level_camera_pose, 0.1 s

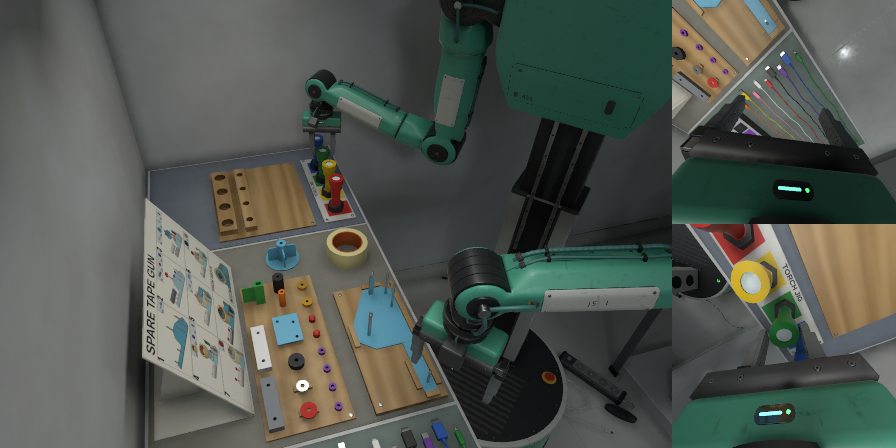R -34 815 1276, 2 100 -1, -100 2 5, 47. L 185 676 422, 0 100 0, 82 0 -57, 110. Base. Camera 929, 1 66 75, 100 -1 0
R492704569502600499400502505047 L546669356500600500582500443110 B500500500

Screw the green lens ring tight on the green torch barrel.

R492703569501600500405501468052
